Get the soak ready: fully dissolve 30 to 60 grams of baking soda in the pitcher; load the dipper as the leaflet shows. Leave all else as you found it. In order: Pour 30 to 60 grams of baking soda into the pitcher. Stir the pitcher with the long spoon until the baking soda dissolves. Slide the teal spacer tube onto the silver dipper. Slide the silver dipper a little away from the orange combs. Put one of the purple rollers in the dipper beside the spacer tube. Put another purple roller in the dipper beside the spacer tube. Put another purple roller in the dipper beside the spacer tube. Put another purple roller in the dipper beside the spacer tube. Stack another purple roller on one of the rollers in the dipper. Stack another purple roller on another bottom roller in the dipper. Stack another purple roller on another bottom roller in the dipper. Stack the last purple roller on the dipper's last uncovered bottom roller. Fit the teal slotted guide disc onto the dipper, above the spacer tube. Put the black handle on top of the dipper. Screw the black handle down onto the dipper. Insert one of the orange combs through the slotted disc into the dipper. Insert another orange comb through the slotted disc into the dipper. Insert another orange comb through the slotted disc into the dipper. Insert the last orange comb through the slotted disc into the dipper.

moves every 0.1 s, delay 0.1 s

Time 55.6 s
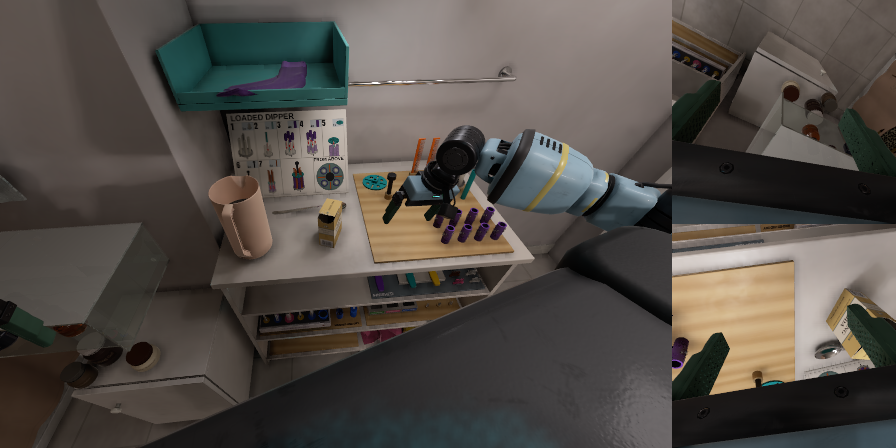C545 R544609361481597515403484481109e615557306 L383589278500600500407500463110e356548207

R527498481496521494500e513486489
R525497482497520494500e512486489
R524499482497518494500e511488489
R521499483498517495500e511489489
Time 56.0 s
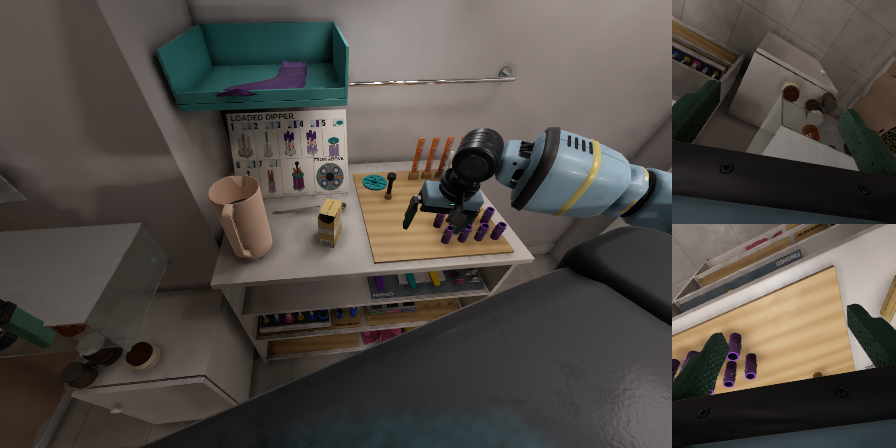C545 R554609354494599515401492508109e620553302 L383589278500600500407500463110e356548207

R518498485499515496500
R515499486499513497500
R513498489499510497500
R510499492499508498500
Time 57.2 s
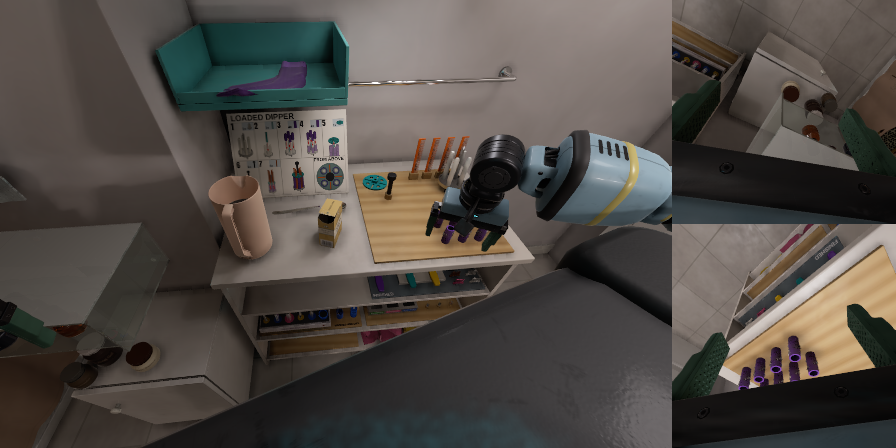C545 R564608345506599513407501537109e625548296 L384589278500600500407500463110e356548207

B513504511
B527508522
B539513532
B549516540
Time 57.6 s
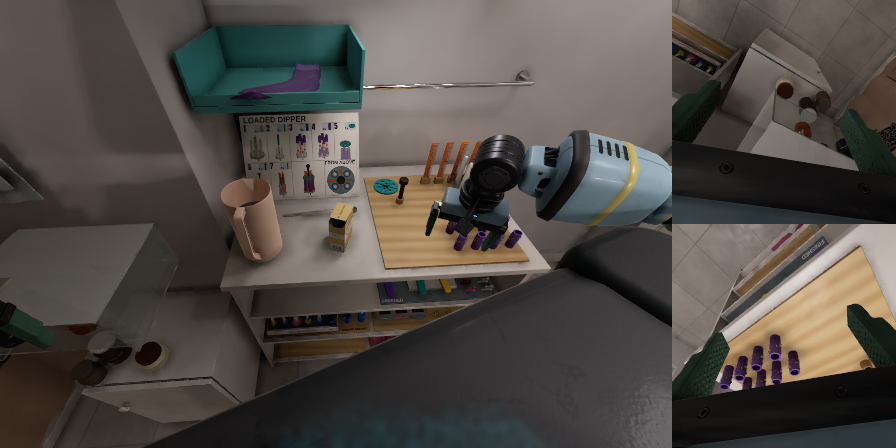C545 R564608346505599513407500537109e627548294 L383588278500600501407500463110e356548208

B555518545
B556519547
B553519545
B548516540
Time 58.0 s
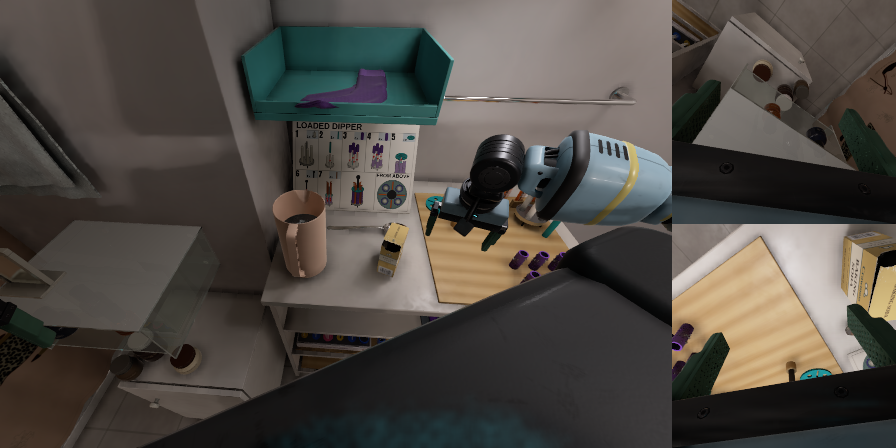C545 R564608345506599512407501537109e625548295 L384589278500600500407500463110e356548206

B539513533
B527509523
B514504512
hold
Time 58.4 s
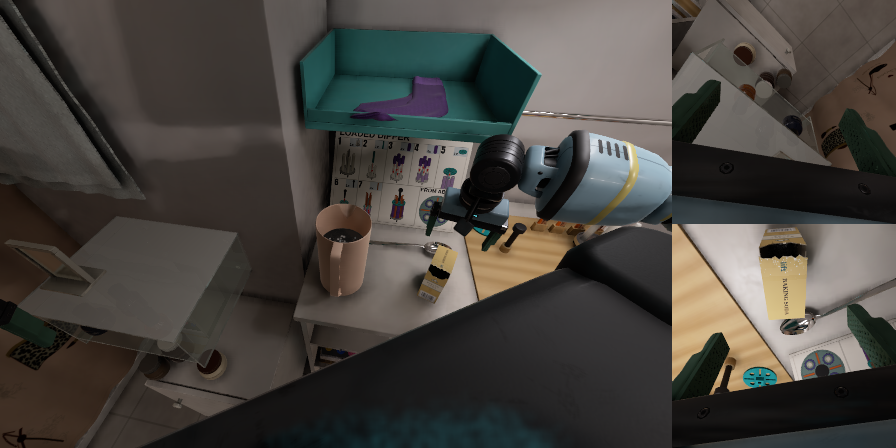C545 R565608345506599512407501537109e626548295 L384589278500600500407500463110e357548206

hold
hold
hold
hold
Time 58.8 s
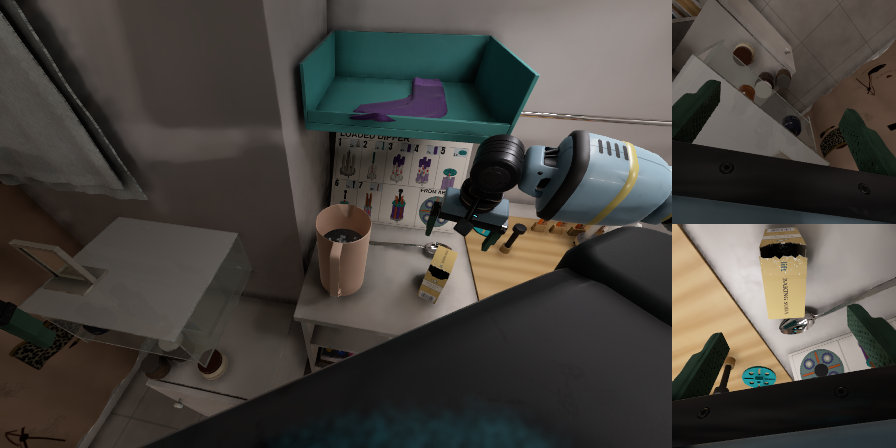C545 R564608345506599513407501537109e625548296 L383589278500600500407500463110e356548207

hold
hold
hold
hold
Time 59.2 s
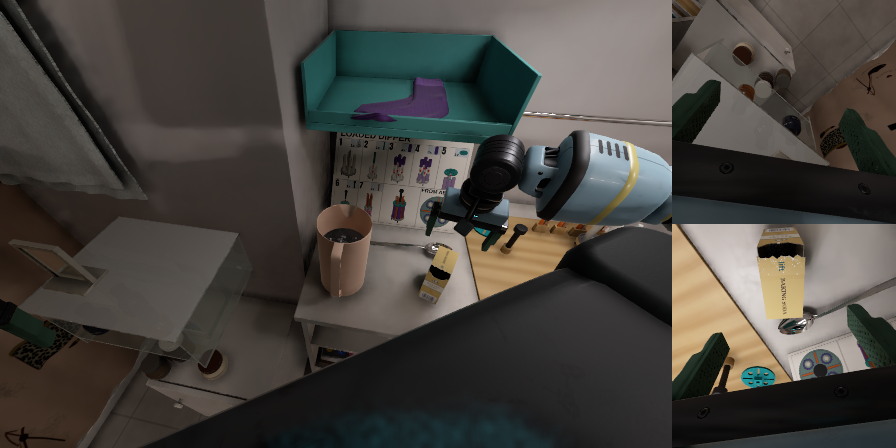C545 R564608345506599513407501537109e625548296 L384589278500600500407500463110e356548207

hold
hold
hold
hold
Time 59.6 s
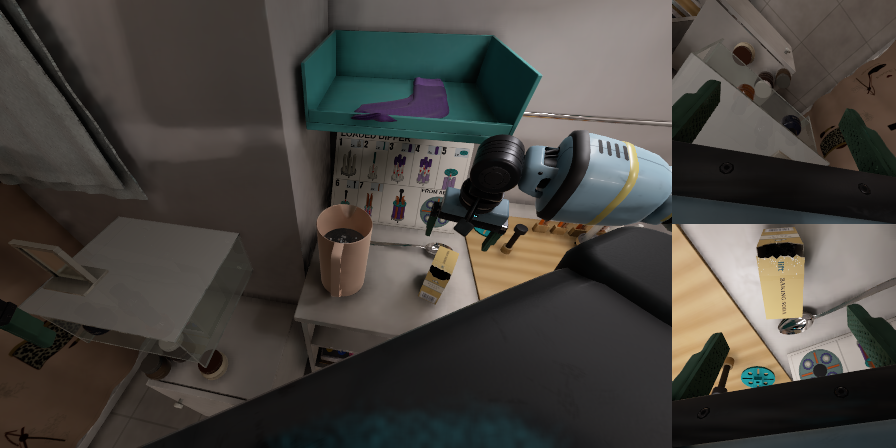C545 R564608345506599513407501537109e625548296 L384589278500600500407500463110e356548207

hold
hold
hold
hold
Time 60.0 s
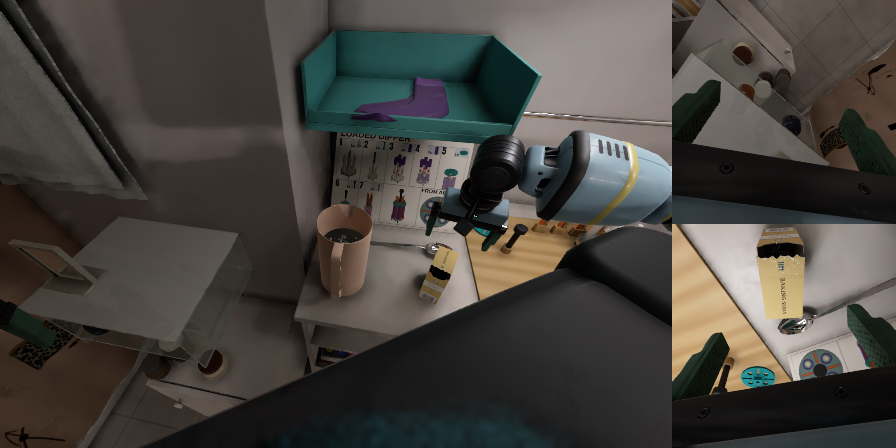C545 R564608345506599513407501537109e625548296 L384589278500600500407500463110e356548207

hold
hold
hold
hold
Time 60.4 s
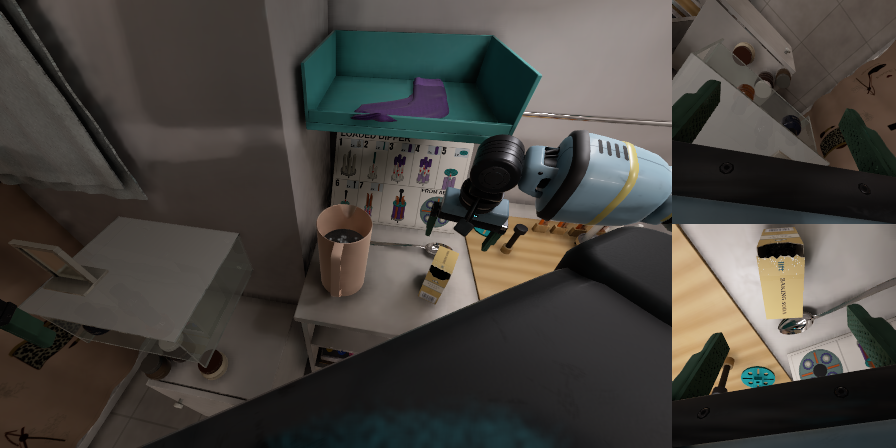C545 R564608345506599513407501537109e625548296 L384589278500600500407500463110e356548207

hold
hold
hold
hold
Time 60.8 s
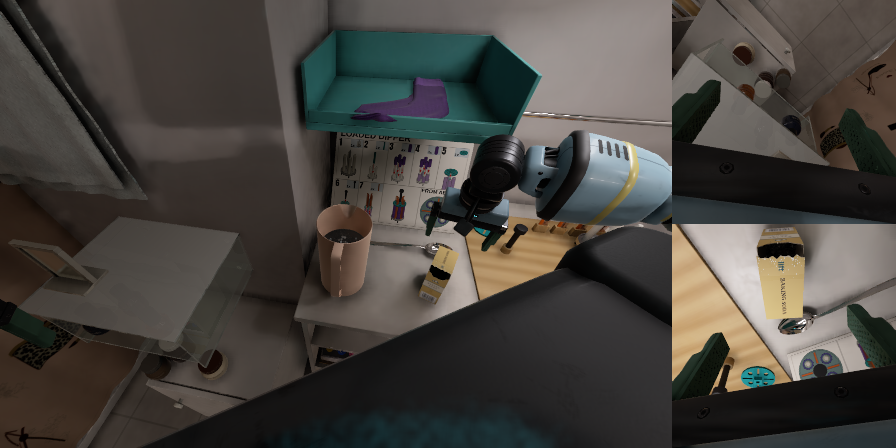C545 R564608345506599513407501537109e625548296 L384589278500600500407500463110e356548207

hold
hold
hold
hold
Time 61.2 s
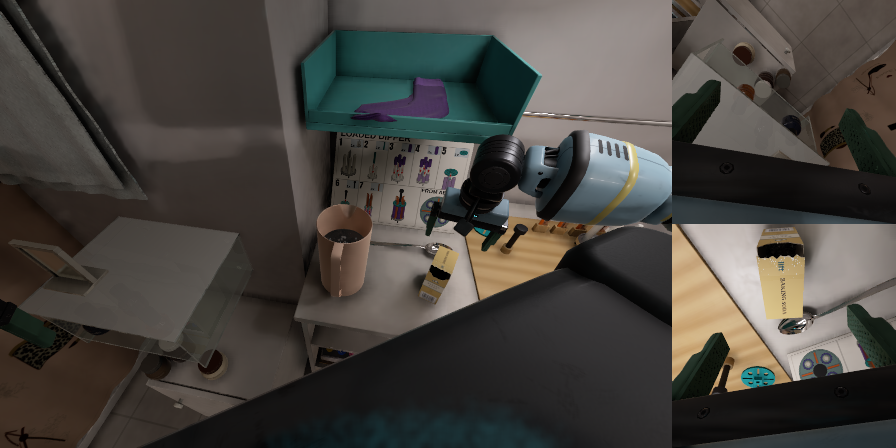C545 R564608345506599513407501537109e625548296 L384589278500600500407500463110e356548207

hold
hold
hold
hold
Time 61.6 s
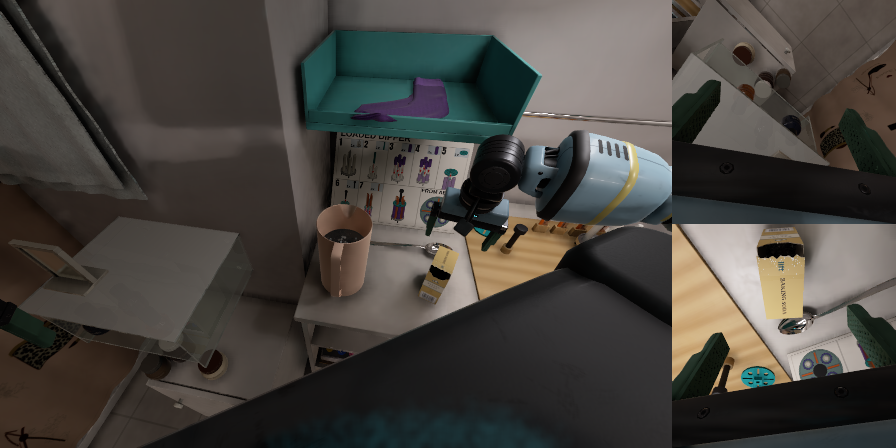C545 R564608345506599513407501537109e625548296 L384589278500600500407500463110e356548207

hold
hold
hold
hold
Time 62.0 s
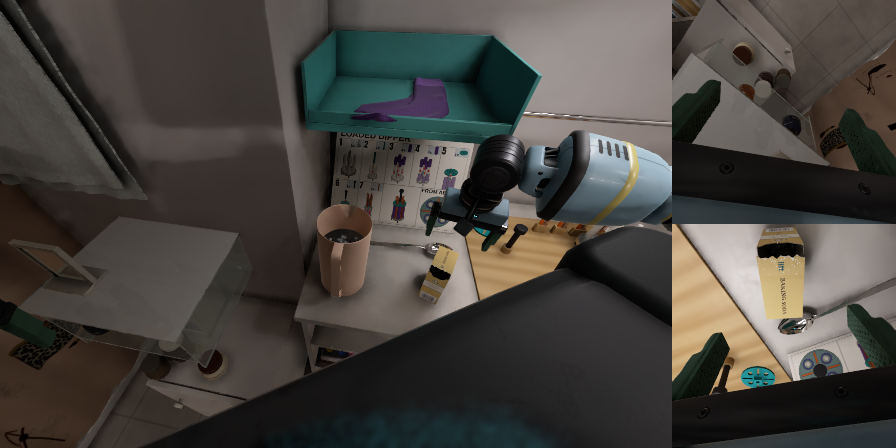C545 R564608345506599513407501537109e625548296 L384589278500600500407500463110e356548207

hold
hold
hold
hold
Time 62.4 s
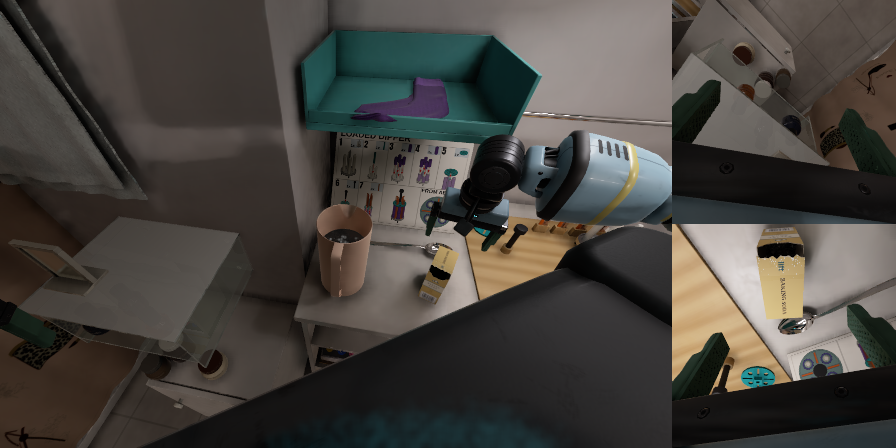C545 R564608345506599513407501537109e625548296 L384589278500600500407500463110e356548207

hold
hold
hold
hold
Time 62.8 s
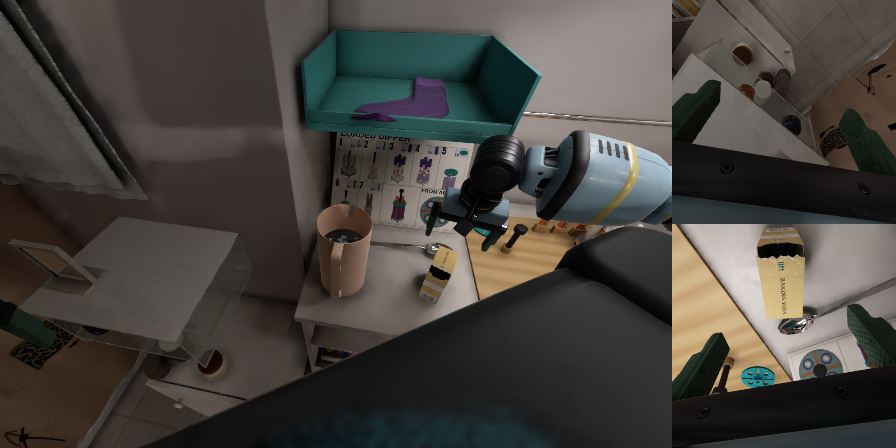C545 R564608345506599513407501537109e625548296 L384589278500600500407500463110e356548207

hold
hold
hold
hold
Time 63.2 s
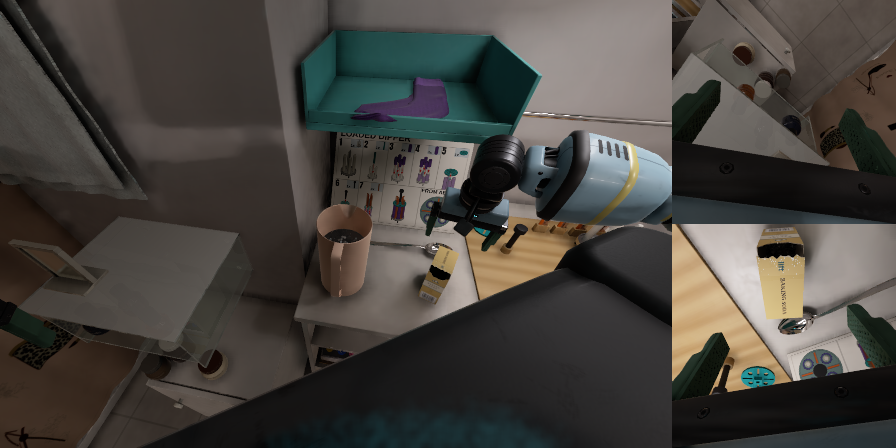C545 R564608345506599513407501537109e625548296 L384589278500600500407500463110e356548207

hold
hold
hold
hold
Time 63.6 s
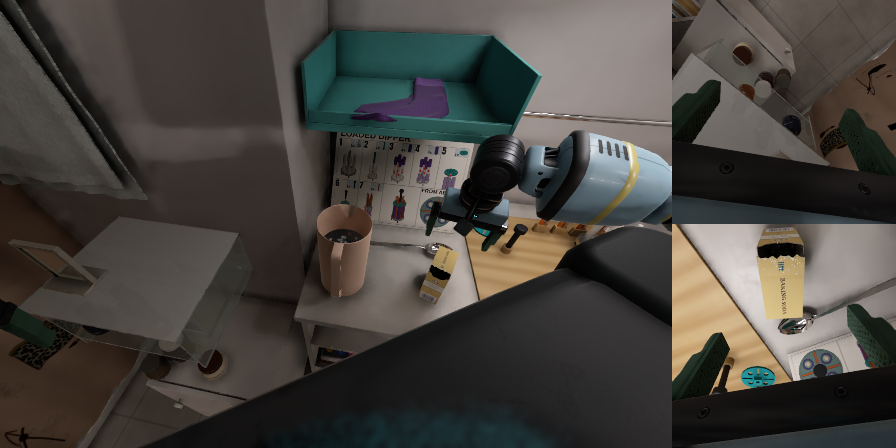C545 R564608345506599513407501537109e625548296 L384589278500600500407500463110e356548207

hold
hold
hold
hold
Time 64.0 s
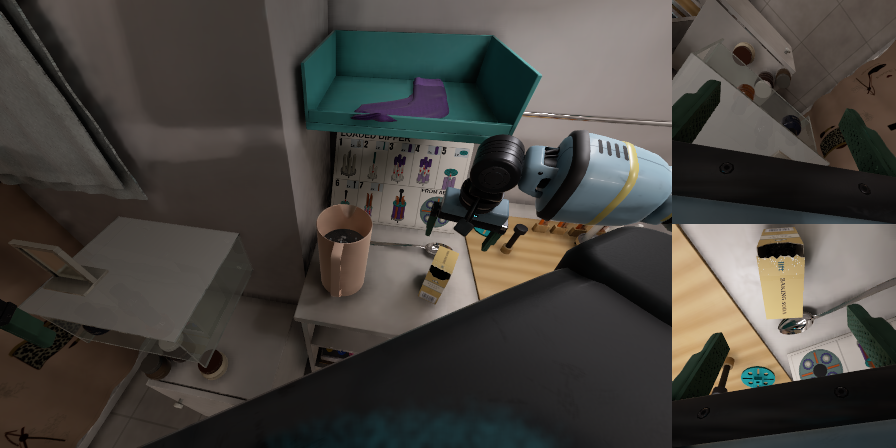C545 R564608345506599513407501537109e625548296 L384589278500600500407500463110e356548207

hold
hold
hold
hold
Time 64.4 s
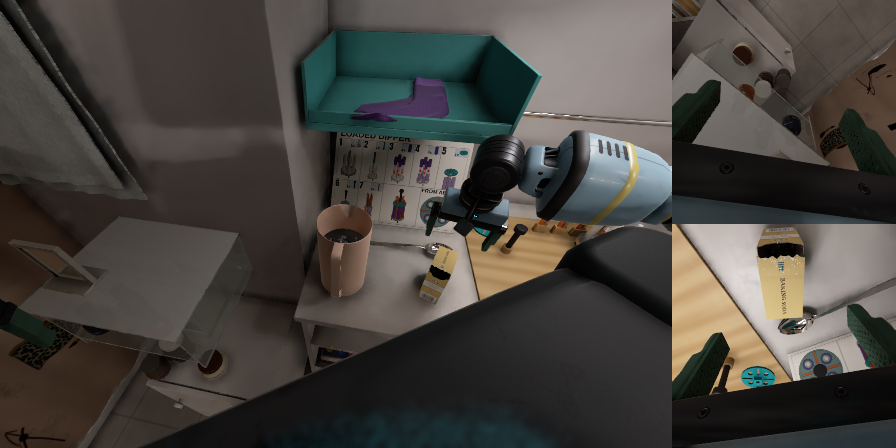C545 R564608345506599513407501537109e625548296 L384589278500600500407500463110e356548207

hold
hold
hold
hold
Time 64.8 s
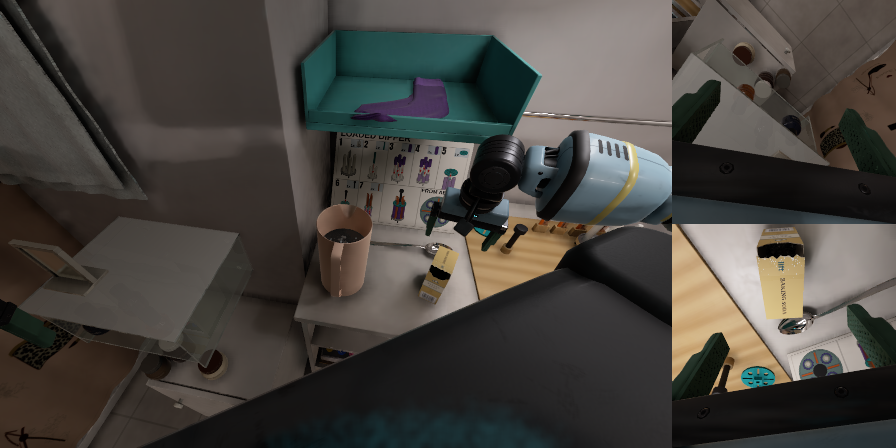C545 R564608345506599513407501537109e625548296 L384589278500600500407500463110e356548207

hold
hold
hold
hold
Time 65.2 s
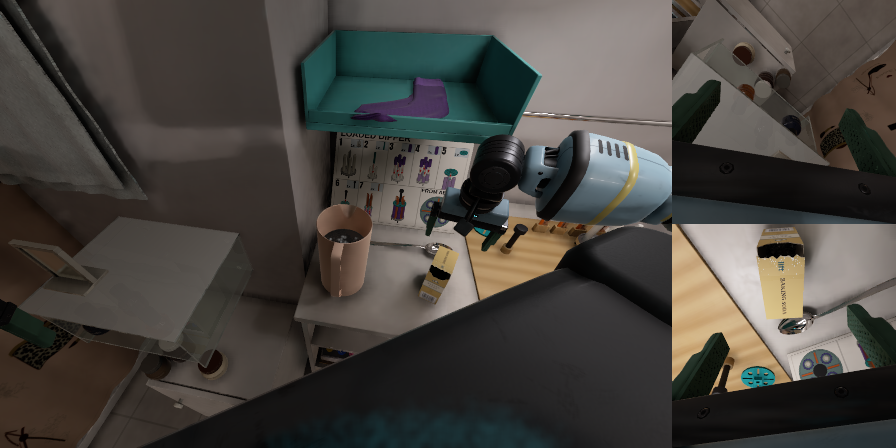C545 R564608345506599513407501537109e625548296 L384589278500600500407500463110e356548207

hold
hold
hold
hold
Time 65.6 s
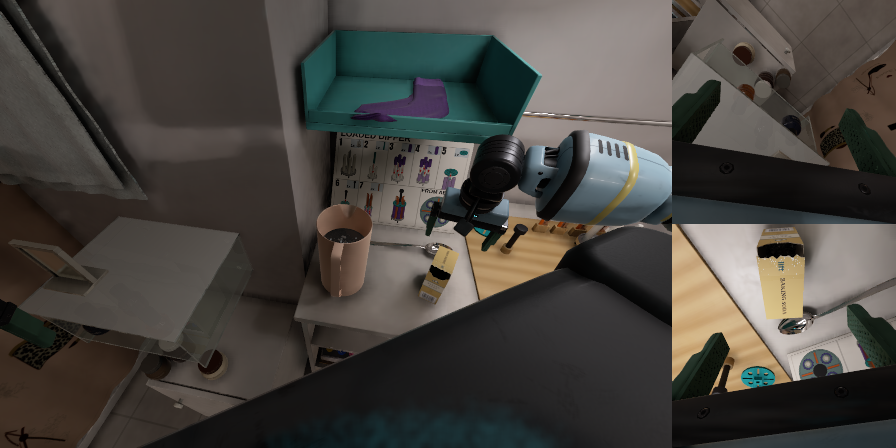C545 R564608345506599513407501537109e625548296 L384589278500600500407500463110e356548207

hold
hold
hold
hold
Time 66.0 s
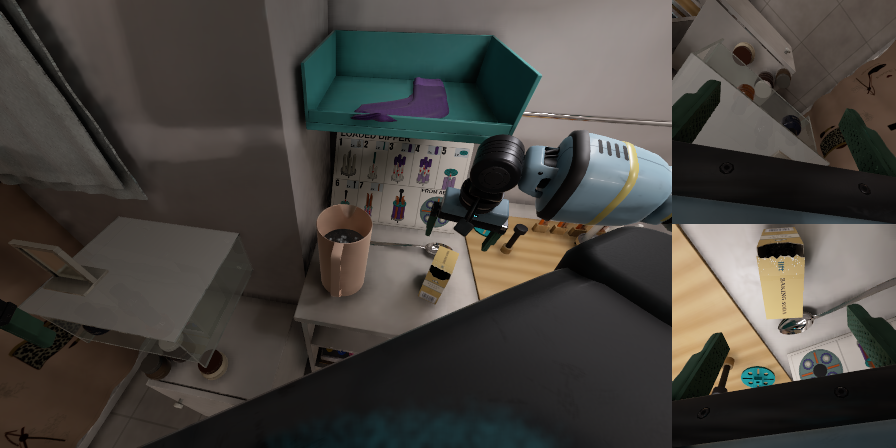C545 R564608345506599513407501537109e625548296 L384589278500600500407500463110e356548207

hold
hold
R503508519507509497497
R506516538513517495500
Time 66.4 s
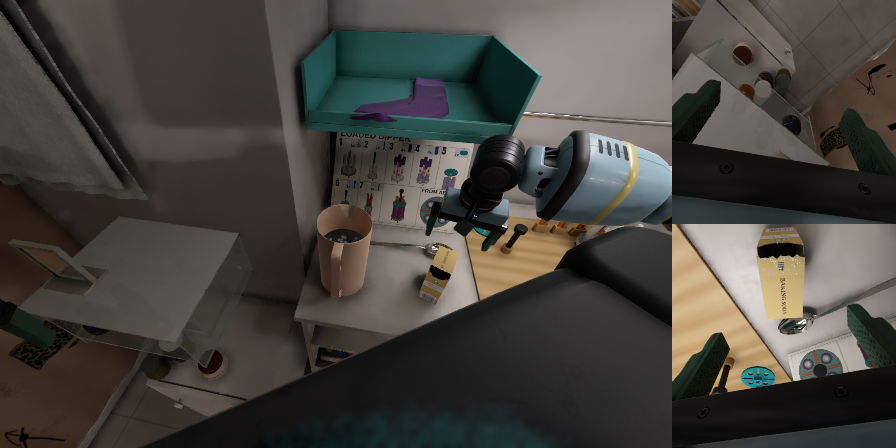C545 R564608346507599514408501538109e625548296 L384589278500600500407500463110e356548207

R505521544515520496497
R505521543516521497500
R503523540516521499497
R501524538515522500500
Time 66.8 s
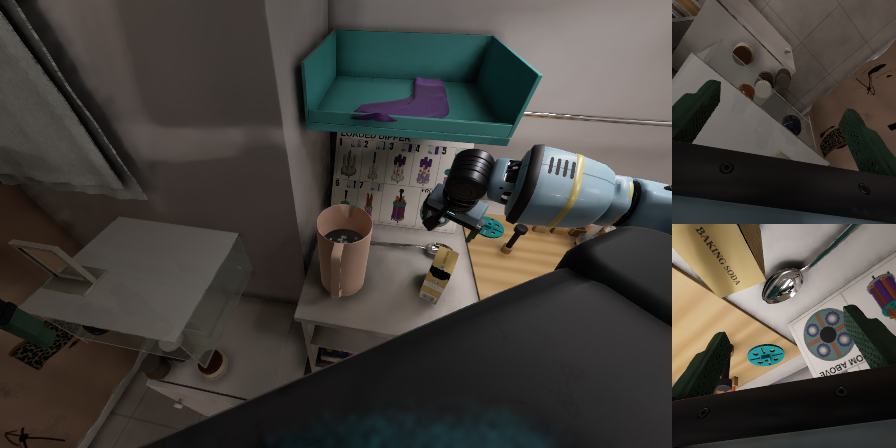C545 R567617365519593531424494564100e620554302 L384589278500600500407500463110e356548207

R496527534512523501497
R491528530508523502500
R486528522503524502497e464521523
R482526514498525501500
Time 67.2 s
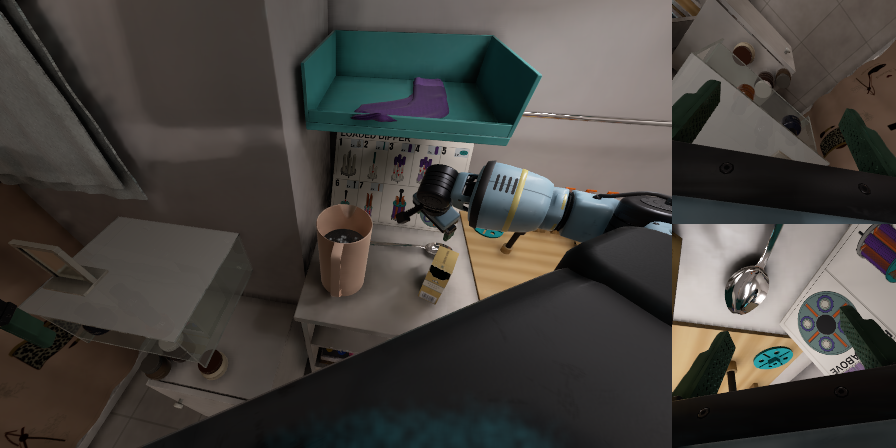C545 R564629379530588536450482585094e609564310 L384589278500600500407500463110e356548207

R480523506495525501497
R481520501493525500500
R481519498493525500497
R480518497493524500500
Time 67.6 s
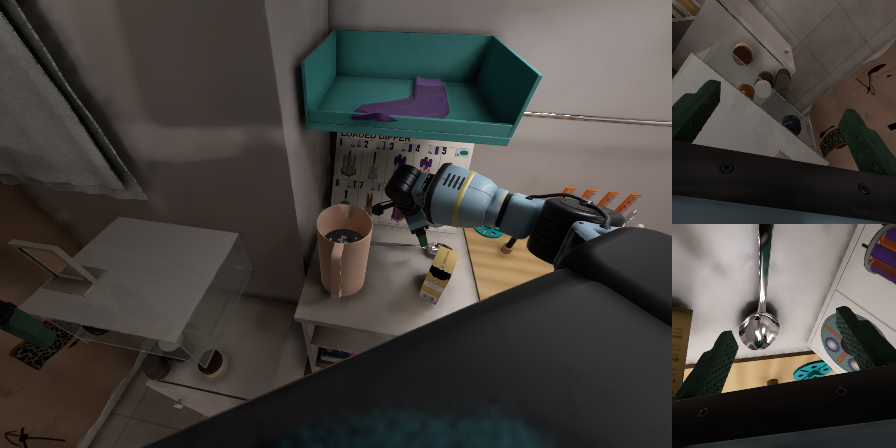C545 R555640381540591511491492599088e586574320 L384589278500600500407500463110e356548207

R480517498494521500497
R481516499495516499500
R485512500496510499497
R490507500498505500500
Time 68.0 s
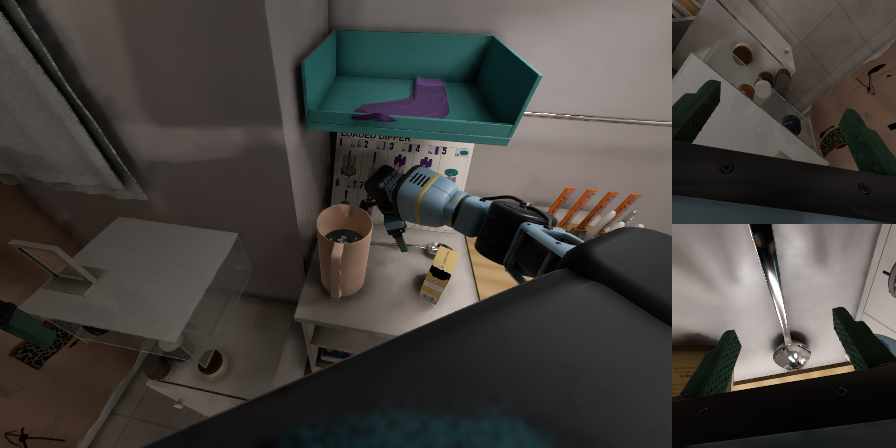C545 R547647380542591493516500599082e569577323 L384589278500600500407500463110e356548207

R496503501500502500497
hold
R501500500500500500497
hold
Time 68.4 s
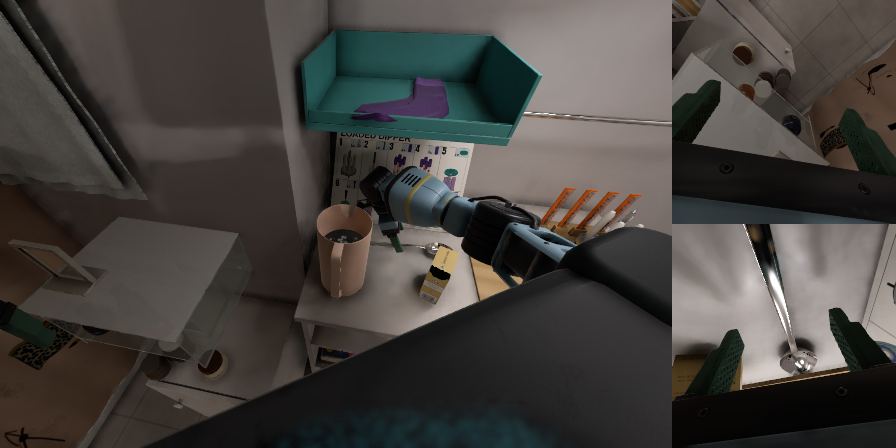C545 R546648380541591492518500598076e566578324 L384589278500600500407500463110e356548207

R500500500500500500497
hold
R500500500500500500497
hold
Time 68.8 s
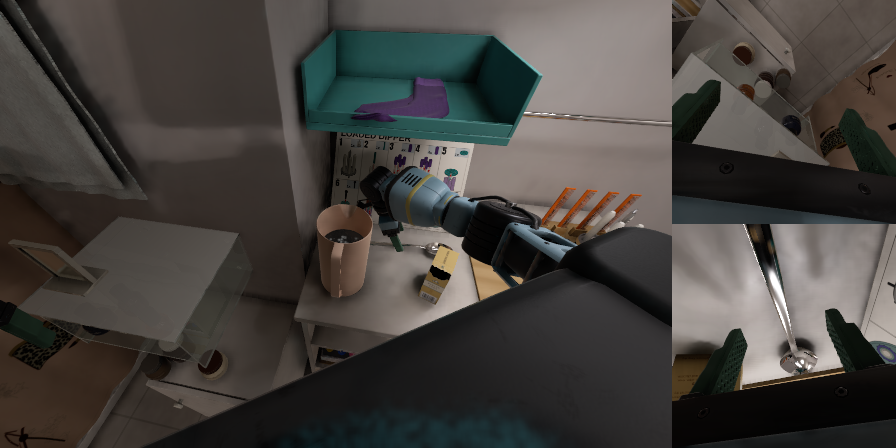C545 R546648380541591492518500598070e566578324 L384589278500600500407500463110e356548207

R500500500500500500497
hold
R500500500500500500497
hold
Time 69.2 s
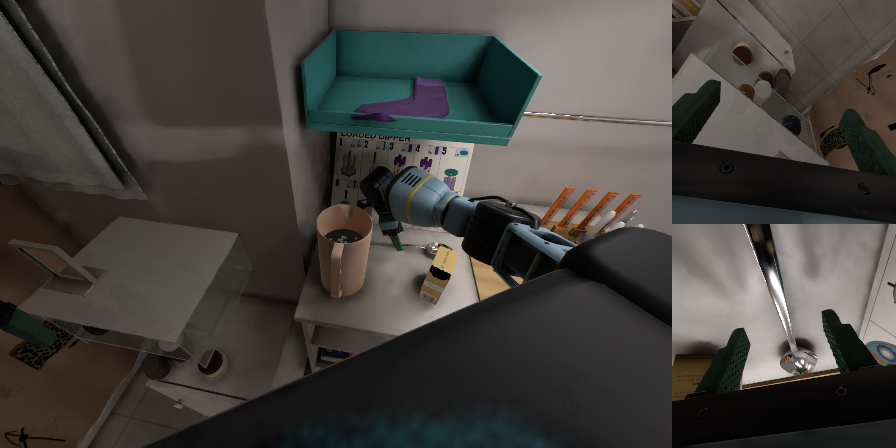C545 R546648380541591492518500598064e566578324 L384589278500600500407500463110e356548207

R500500500500500500497
hold
R500500500500500500497
hold
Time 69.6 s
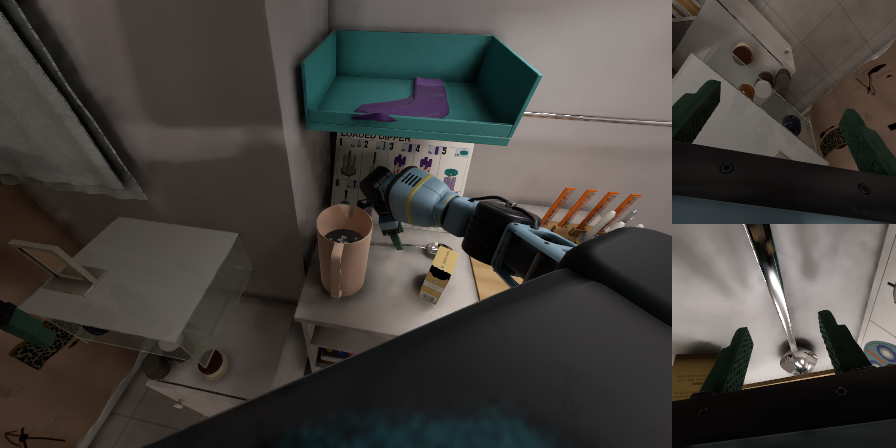C545 R546648380541591492518500598058e566578324 L384589278500600500407500463110e356548207

R500500500500500500497
hold
R500500500500500500497
hold
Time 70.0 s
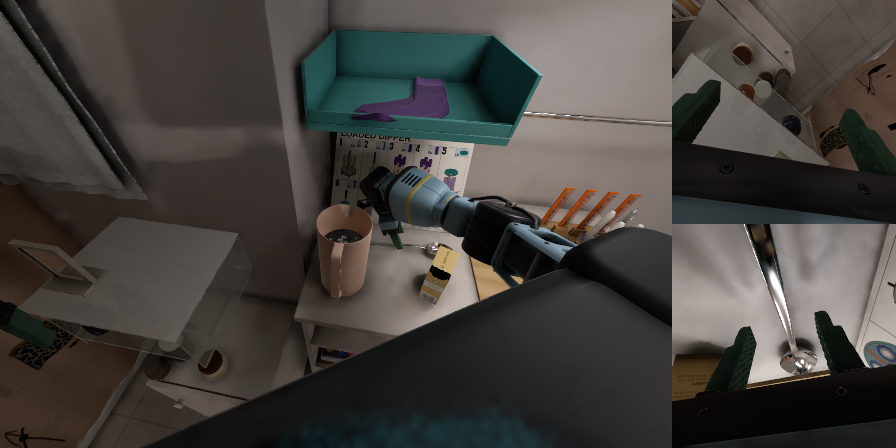C545 R546648380541591492518500598052e566578324 L384589278500600500407500463110e356548207

R500500500500500500497
hold
R500500500500500500497
hold
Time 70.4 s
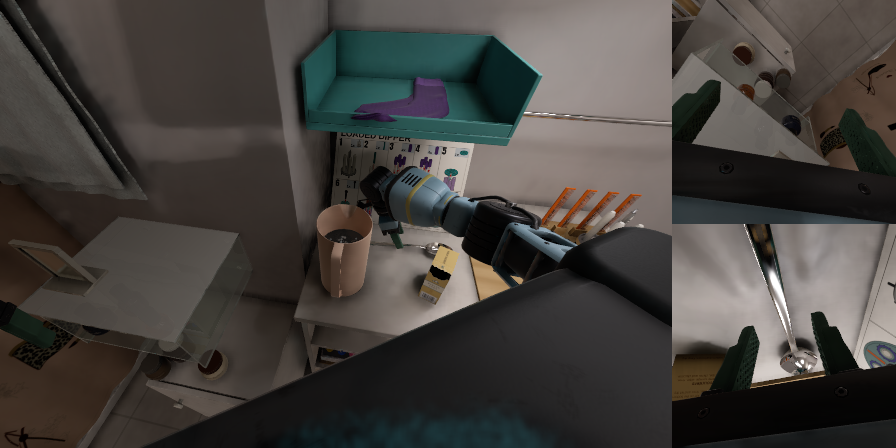C545 R546648380541591492518500598046e566578324 L384589278500600500407500463110e356548207

R500500500500500500497
hold
R500500500500500500497
hold
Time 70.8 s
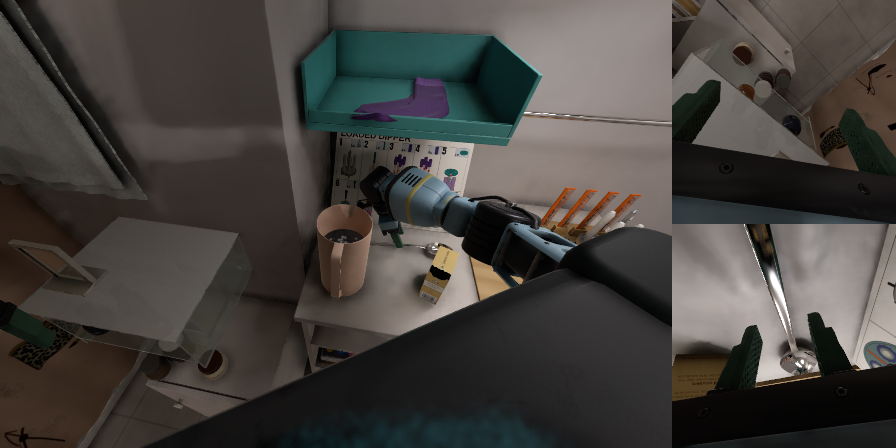C545 R546648380541591492518500598040e566578324 L384589278500600500407500463110e356548207

hold
hold
hold
hold
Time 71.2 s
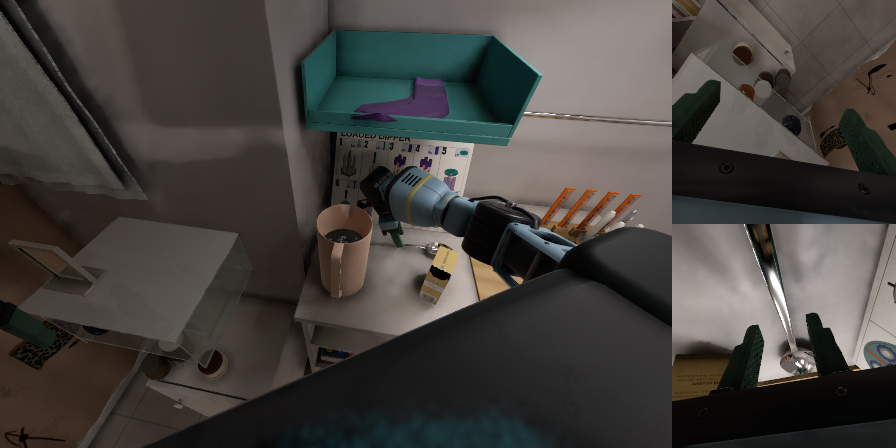C545 R546648380541591492518500598040e566578324 L384589278500600500407500463110e356548207

hold
R498508501501500500500
R497515501
R497516500
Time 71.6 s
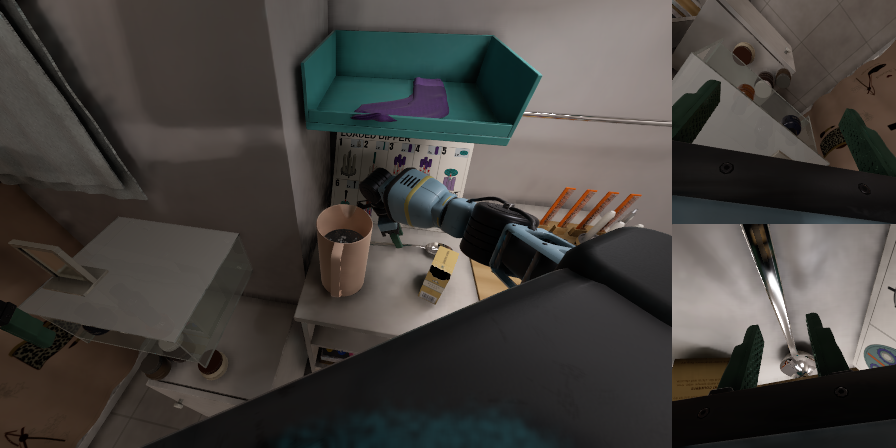C545 R546650380541591493518500598040e566578324 L384589278500600500407500463110e356548207

R498513501
R499509501
R500505500
R500502500
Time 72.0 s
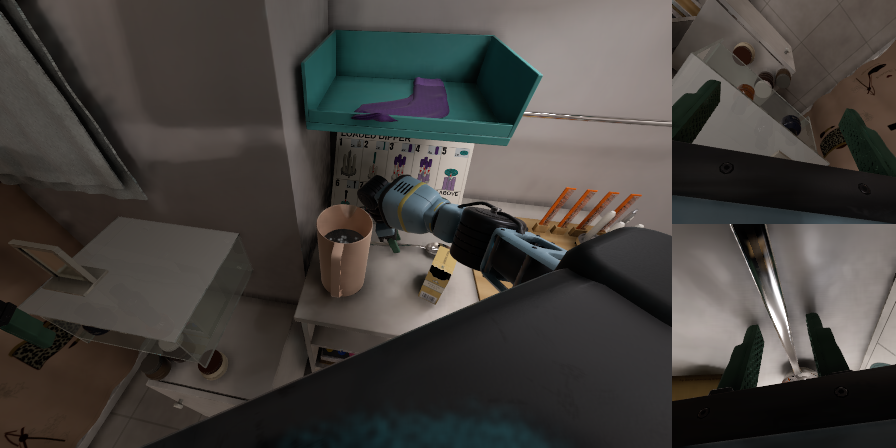C545 R545655380541591493518500598040e561580323 L384589278500600500407500463110e356548207

hold
hold
R500500500500500500460
hold
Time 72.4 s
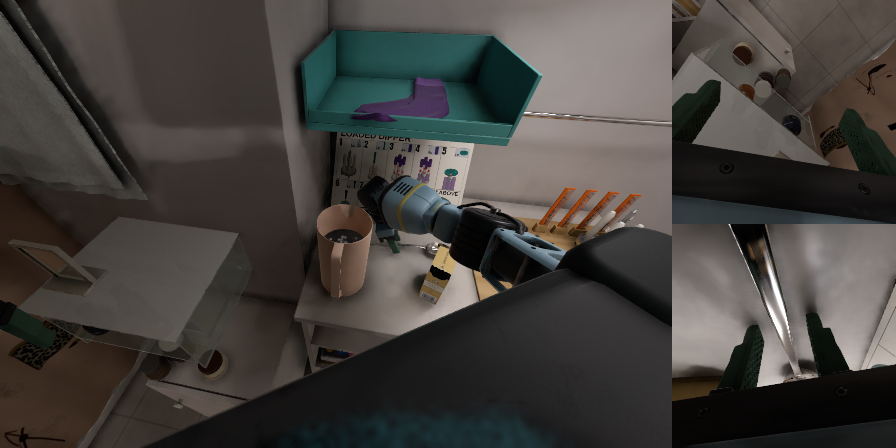C545 R545655380541591493518500598039e561580323 L384589278500600500407500463110e356548207

hold
hold
hold
hold
